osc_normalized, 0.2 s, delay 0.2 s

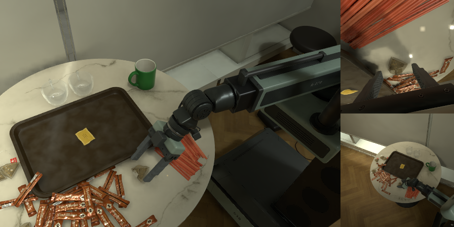R 195 706 31, 8 64 -76, -99 12 1, 72. Camera -171 959 794, 48 -45 -75, -61 -79 8

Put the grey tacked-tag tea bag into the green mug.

[-0.001, 0.001, -0.006, -0.008, -0.005, 0.000, 0.52]
